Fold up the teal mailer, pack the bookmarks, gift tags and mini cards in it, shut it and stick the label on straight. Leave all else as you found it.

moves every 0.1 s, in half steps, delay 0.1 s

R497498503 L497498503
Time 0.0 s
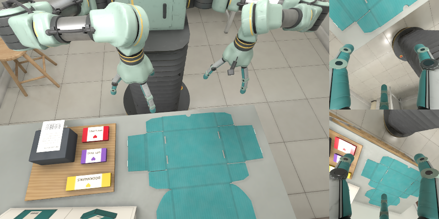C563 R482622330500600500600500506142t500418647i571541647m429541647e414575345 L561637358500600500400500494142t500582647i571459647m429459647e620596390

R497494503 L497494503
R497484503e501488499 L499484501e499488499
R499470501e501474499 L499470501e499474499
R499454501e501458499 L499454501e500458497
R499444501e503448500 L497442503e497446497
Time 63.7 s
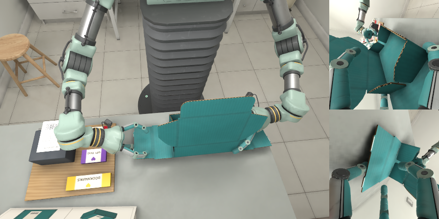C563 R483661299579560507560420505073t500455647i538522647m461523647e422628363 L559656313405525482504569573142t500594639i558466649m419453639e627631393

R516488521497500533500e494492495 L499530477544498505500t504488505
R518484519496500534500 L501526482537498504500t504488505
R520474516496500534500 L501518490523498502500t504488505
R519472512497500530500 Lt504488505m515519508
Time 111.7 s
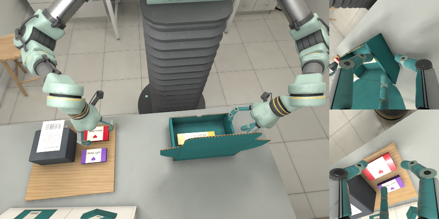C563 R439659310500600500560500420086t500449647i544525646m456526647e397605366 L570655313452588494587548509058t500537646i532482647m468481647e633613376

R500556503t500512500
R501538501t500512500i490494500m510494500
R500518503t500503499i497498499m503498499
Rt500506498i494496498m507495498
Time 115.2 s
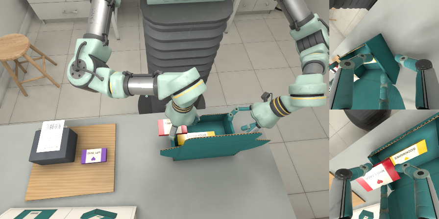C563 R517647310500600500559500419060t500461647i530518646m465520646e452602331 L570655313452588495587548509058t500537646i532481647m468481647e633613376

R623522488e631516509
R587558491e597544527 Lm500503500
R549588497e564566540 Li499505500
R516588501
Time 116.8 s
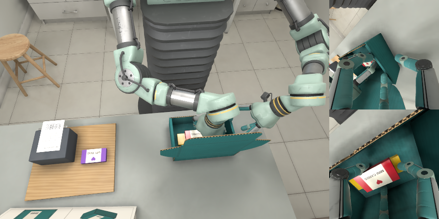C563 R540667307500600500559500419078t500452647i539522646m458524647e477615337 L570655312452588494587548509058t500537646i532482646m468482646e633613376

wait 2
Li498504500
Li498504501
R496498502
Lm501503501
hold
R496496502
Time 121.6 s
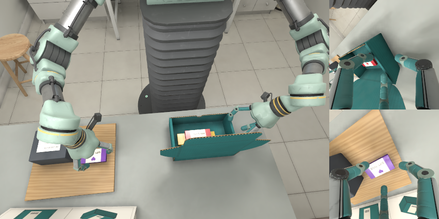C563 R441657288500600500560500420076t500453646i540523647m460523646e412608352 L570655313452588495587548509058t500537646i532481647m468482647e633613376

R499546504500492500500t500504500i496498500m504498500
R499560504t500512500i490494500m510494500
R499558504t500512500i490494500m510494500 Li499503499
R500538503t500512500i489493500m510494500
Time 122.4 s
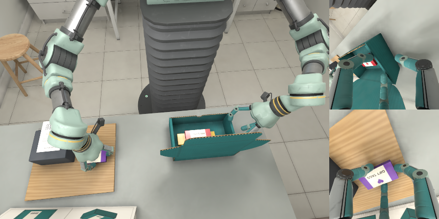C563 R441668289500600500563500422054t500464647i529517646m469518646e415614354 L570655313453588494587548509058t500537646i532481646m468481646e633613376

Rt500511498i490494497
R499494501t500512498i489494497m512491497
R499488501t500512497i488493496m513490496
R500482500t500513496i487492496m514489495
R500474500t500514496i487491495m516488494
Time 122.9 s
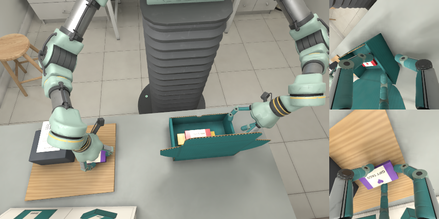C563 R441667289500600500563500422052t500465647i528517646m470518647e415613354 L570655312452588494587548509058t500537646i532481646m468481646e633613376

R501448501i486491495m517487494e495480490 Lm500502501
R501424501e490468485 Li498504501
R501432501
R500460503
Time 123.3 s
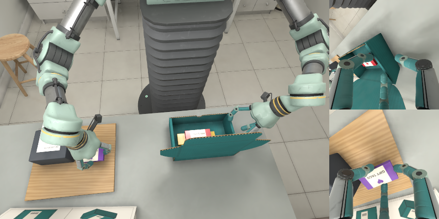C563 R441659288500600500563500422052t500465647i528516646m470518647e413610353 L570655312452588494587548509058t500537646i532481647m468482647e633613376

hold
hold
Lm500501500
Rt500515495m516486493 Li499504500
R516480504
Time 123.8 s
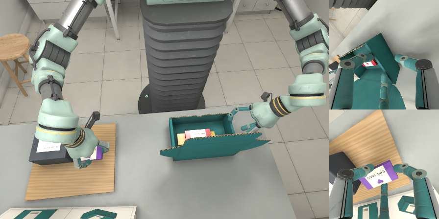C563 R441656289500600500563500422052t500465647i528516646m470518647e412608352 L570655313452588494587548509058t500537646i532481647m468482647e633613376

R541452511
R573440521
R599454534500502500500 Li499504499
R616476545e533492470
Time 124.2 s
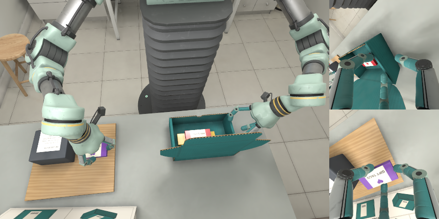C563 R449649290500600500563500422052t500465647i528516646m470517647e412605350 L570655312452588495587548509058t500537646i532482647m468482647e633613376

R624488549e544502470
R625492550500502500500e551504468
R625494550e558502464
R626494546500502500500e566500461
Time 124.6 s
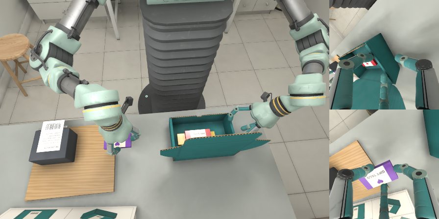C563 R469647298500600500562500421052t500465646i528516646m470517647e417604345 L570655312452588494587548509058t500537646i532481646m468481647e633613376

R627494539501502499500m516485493e578500457 Li498504500
R631496529501502499500e592500457 Lm499501500
R631498520e602500458
R634498515500502500500e610500460
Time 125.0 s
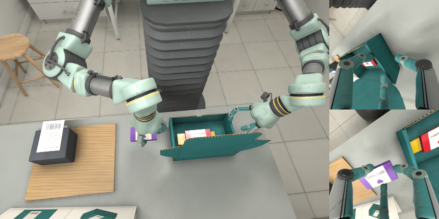C563 R491647304500600500561500421052t500465647i527516646m469517647e429603338 L570655312452588494587548509058t500537646i532481646m468481646e633613376

R633498512e616500466
R633496512500502500500e621500473
R632496511e622498480
R632496511499502499500e624498487
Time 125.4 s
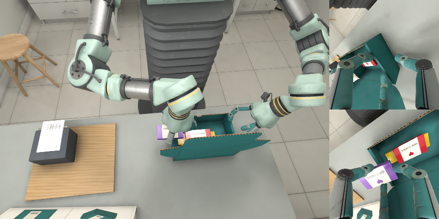C563 R514647306500600501560501420052t500465647i527516646m469517647e448603332 L570655313452588494587548509058t500537646i532481646m468481646e633613376

R632498511499502499500i488492496m516486493e627498495 Lm499502501
R615520511e614516510
R582558508499502499500e589542528 Li498505501
R546578507e557558536
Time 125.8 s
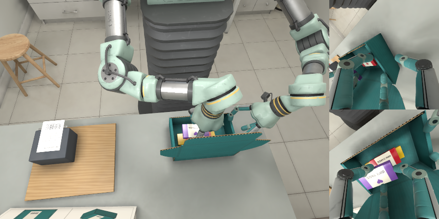C563 R536649307500600500559500419052t500465647i527516646m469517647e469603330 L570655313452588494587548509058t500537646i532481646m468481647e633613376

R517570505
R503548503
R497536500
R499524501t500508498i494496498m508493497
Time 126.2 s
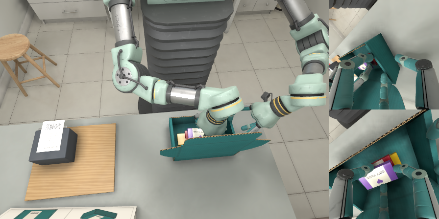C563 R540660307500600500559500419052t500465647i527516646m469517647e476611335 L570655313452588495587548509058t500537646i532481647m468481647e633613376

R499514501500500500500t500501500i499500500m501500500 Li499505499m500502500
Rt500499500i501501500m499501500
Rt500497500i502501500m498501500
Rt500496500i503502500m497501500
Rt500492500i509505500m493503500 Li499506500
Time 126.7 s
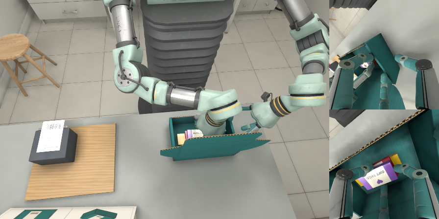C563 R540663307500600500559500419056t500463647i529517646m467518647e477613336 L570655313452588494587548509058t500537646i532481647m468481647e633613376

Rt500494500m494503500
Rm496503500
Ri503501500m499502500 Lm500502500
Rm500501500
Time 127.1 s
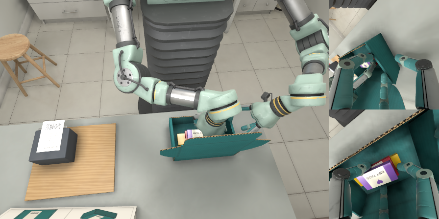C563 R540663307500600500559500419071t500456647i536522646m462521647e477613336 L570655313452588494587548509058t500537646i532481647m468481647e633613376

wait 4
R496498502
hold
hold
hold
R499454501
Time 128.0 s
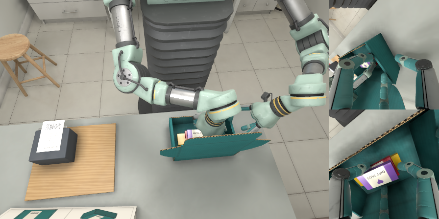C563 R540663307500600500559500419072t500456647i537522646m462522647e476613336 L570655313452588494587548509058t500537646i532481647m468481647e633613376

R496412502t500504500i497498500m504498500
R483390498500500497500t500505500i496498500
R465400497501502496500t500505500i496498500m504497500e459440465
R442420495504506484500t500501500i499499500m502499500e426470480
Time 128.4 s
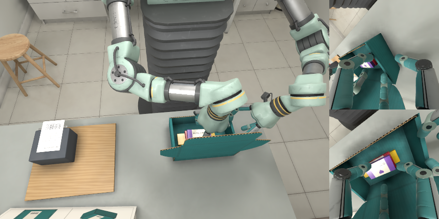C563 R539650307501600500559499419065t500459647i535520646m465520647e474606332 L570655312452588494587548509058t500537646i532481647m468481647e633613376

R426434494505512472500t500509498i490494498m511494497e397498497
R413446493504514463500t500503500i498499500m502499500e377516512 Li499506499
R408450494504516460500t500508498i491495498m509495498e374526525 Lm499503500
R408454494506516459500t500498501i503502501m497502501e380528533
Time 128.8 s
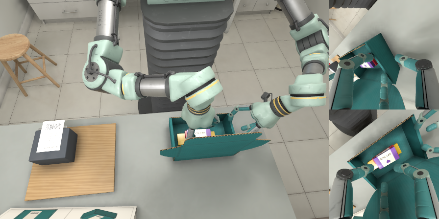C563 R527639306517599501553492415053t500465646i530517646m471517646e458603330 L570655312452588495587548509058t500537646i532482646m468482646e633613376

R408454494506516459500e386530541
R409454492506516459500e391528547 Li499505500m499502501
R409454492506516459500e400526552
R413452488506516459500e411522551 Lm500501501
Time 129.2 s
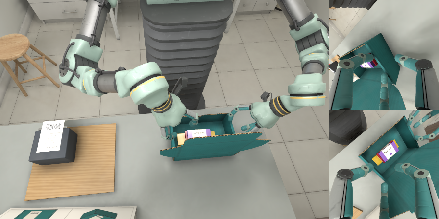C563 R512631305540592501541483410057t500464647i532518646m469518646e438608337 L570655313452588494587548509058t500537646i532482646m468482646e633613376

R420452478506516459500e427520549
R439452460506516459500e457516534 Li499504500
R460452441506516459500e487514517
R480454427506516459500
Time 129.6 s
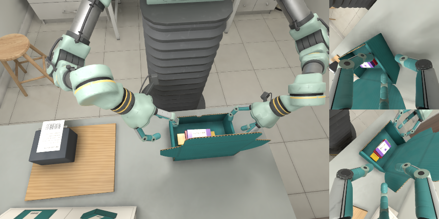C563 R500623300561579499527477407057t500464647i532519647m468519646e424611346 L570655313453588494587548509057t500537646i532482646m468482647e633613376

R491456421504516460500 Lm499501500
R496458420504516460500
R501462422501514460500
R525482447495506470500
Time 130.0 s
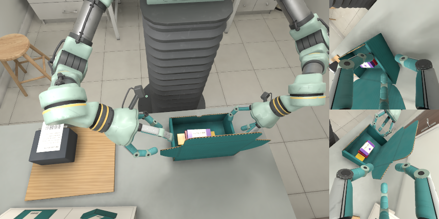C563 R499616286578563495513475404057t500463647i532519647m468519646e426613346 L570655312452588494587548509058t500537646i532482646m468482646e633613376

R553506475486496479500e565534495
R575526499480488489500e574542500
R581532507477484492500e574542503
R561520505472482495500e558530502
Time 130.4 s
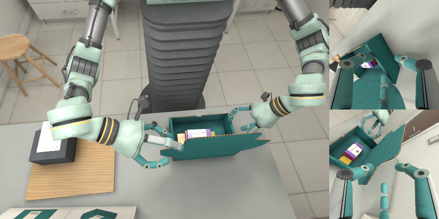C563 R507616281585552493512467406057t500463647i532519647m468519646e435617344 L570655312452588494587548509058t500537646i532482646m468482646e633613376

R534506502467480494500
R514496499462478494500 Li499504501m499501501
R506492500463478496500
R504492501473484497500
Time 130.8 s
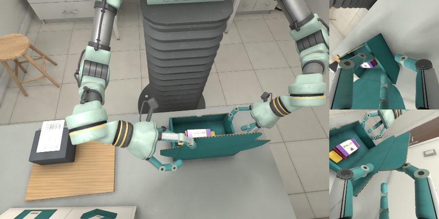C563 R514618281587548494522449417057t500463647i532519647m468519646e443622345 L570655313452588494587548509058t500537646i532481647m468482647e633613376

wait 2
R499498501
hold
Li500504500
R500498500493494499500
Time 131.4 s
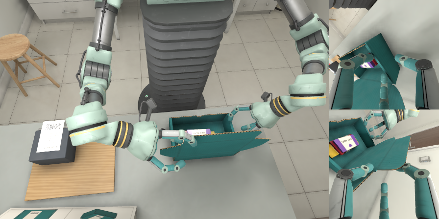C563 R514617281588547494526442423057t500463647i532519647m468519646e444622345 L570655313452588495587548509058t500537646i532481647m468481647e633613376

R501496501480488498500
R503494503469482496500 Lm499501500
R502494507463482496500 Li500504499
R502496510462482494500i500499500
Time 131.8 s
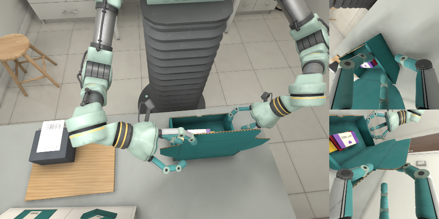C563 R515617281589545495530433432058t500463647i532519647m468519646e445622345 L570655313452588494587548509058t500537646i532481647m468481647e633613376

R502498513460484496500e520518511
R501500514460484496500e522520512
R501500514460484496500i502497500
R502502513460484496500i503496500
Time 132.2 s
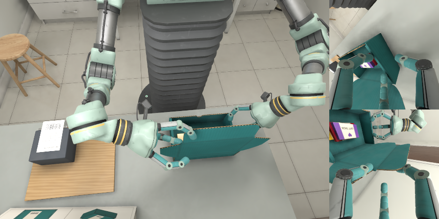C563 R515616283591541494534419452058t500462647i530522646m468519646e447625347 L570655313453588494587548509058t500537646i532481646m468481646e633613376

R500504511459482494500
R500508511459482497500i504495500
R502512513459482500500i504494500
R502516513460482502500i505494500 Li500505501
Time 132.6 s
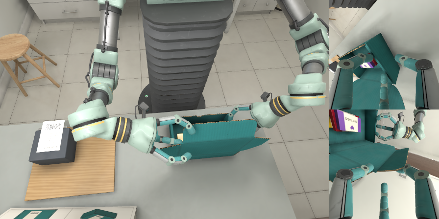C563 R515616285592538494536410475057t500464646i530522646m468519646e449628349 L570655313452588494587548509058t500537646i532481646m468481646e633613376

R502520513461482504500t500499500i505493500e519514509
R502522513462482506500t500498500i505492500e520514511 Lm500502500
R501526514461482507500t500497500e519514509
R490520510472488510500t500495501i505491500
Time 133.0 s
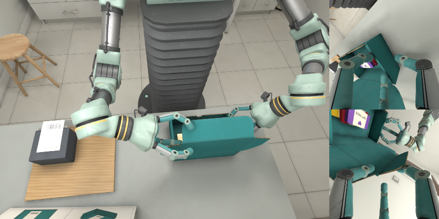C563 R515619288592539495539408498056t500467646i531522646m468519646e451630351 L570655313452588494587548510058t500537646i532482647m468481647e633613376

R473506505491500513500t500494501i505490500
R455492499508510518500i505489500
R442482495518516519500t500495501i504489500
R443482494515518522500i502490499
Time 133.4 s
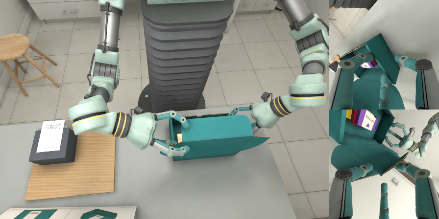C563 R512619288589545493545411502060t500462646i534519647m468519646e449630351 L570655313452588495587548510058t500537646i532481647m468481646e633613376

R454488493507518525500t500503500i496496499m503498500
R466496493498516528500t500509498i489496497m509495498e475480488
R476498494493516529500t500513497i483497496m514492496
R480500492491514530500t500499500i501505500m497502500
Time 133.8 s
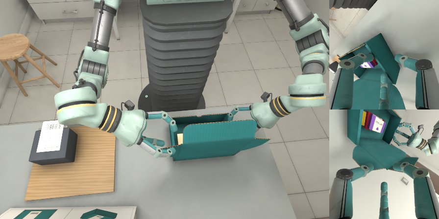C563 R504618287581558487557418493048t500466646i529514645m473516646e440626349 L570655312452588495587548509058t500537646i532482647m468482646e633613376

R478500491491514530500i506505502m492504502 Lm500501501
R481498491492512526500
hold
hold
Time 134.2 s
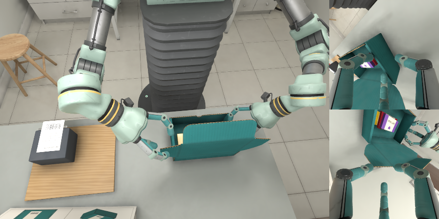C563 R500619285569569478569428492056t500463646i531518646m469518647e437623348 L570655312452588495587548509058t500537646i532482647m468482647e633613376

hold
Li500504500
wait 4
R500498503 Lm499501500
hold
hold
L509470505497496500500
L523432508494492503500
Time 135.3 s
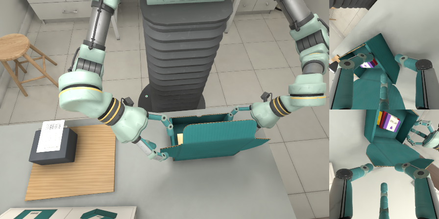C563 R500619285568570477570429492057t500463646i532518647m468518647e437622347 L570655313452588494587548510058t500537646i532482647m468482647e633613376

R500498503 L544400503490486510500e543460524
L561396499489482515500i500498500m500499500
L568402489488480519500i500496500m501499500
R500498503 L561406475487478520500
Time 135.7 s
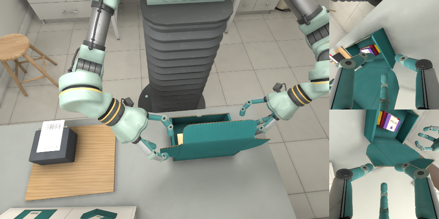C563 R500619285568570477570429492057t500463646i532518647m468518647e437622348 L577641312448584486583553514057t500537646i532484647m467482647e640608380

L534412452485478519500
L503420429485478519500
L478426414485478519500
R497498500497498500500 L468434413485480519500
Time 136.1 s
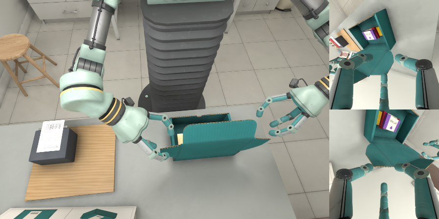C563 R500619285568570477570429492057t500463646i532518647m468518647e437622348 L582626303442576472574564520058t500537646i532481647m468481647e644603382

R501502496492490500500 L472456433482496513500
R505504488484480499500 L481482455480512504500
R509508484480472501500 L490502472477524498500
R513510483480472501500e539506490 L489508476479526497500
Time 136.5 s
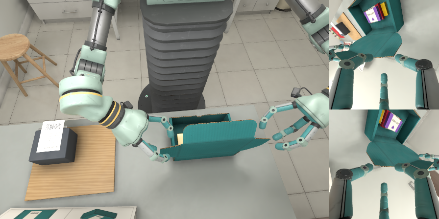C563 R501620283569569478571429501057t500463646i532518647m468518647e438623348 L578620291437569465570570514058t500537646i532481647m468481647e639604375

R531510488489486500500 L472510483489514498500
R545508495501504499500 L456508486500498500500
R543504501513518501500 L456504492513482501500
R527500503517526502500 L470500497518474501500
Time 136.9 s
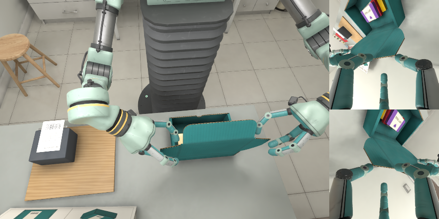C563 R506622281571568480570430509057t500463646i532518647m468518647e444624346 L573622288435568465571570505058t500537646i532481647m468481647e634606371

R513496504521528503500 L483498501521472501500
R506498505523528502500 L490498502523472502500e491492486
R503500506525528499500 L494498503524472506500
R500502506528530496500i500501500 L495500506527470512500
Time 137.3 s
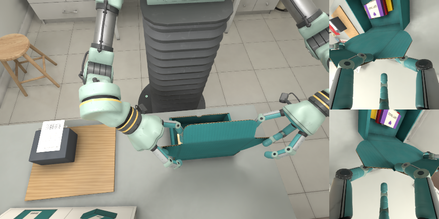C563 R509622281566571477571431491058t500463646i532517647m468518647e446623345 L571622287440571464569569523058t500537646i533482647m468481647e633605369

R499502507529530492500i500502500e501498499 L497502509527470515500i499499500
R497504509531530490500 L497504509529470516500i498498500
R499504510531530490500 L497506509529470516500
R497506509532528489500t500501501i499503500 L497506509528472517500t500500501i498497500
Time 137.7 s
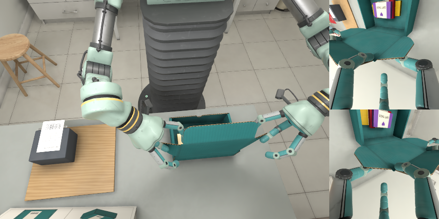C563 R509623282565573478565432465058t500463646i533517647m468518647e445622345 L571623288441573466556568547058t500537646i533484647m468481647e634603369

R499506510528524485500i498503500 L497506509523476522500i498496500
R500506508525518479500i498503500 L495506509521482525500
R503506508523514475500i498503500 L495508509518486528500t500501500
R503506508520510475500e510522515 L493508507515488528500t500502500i498496500
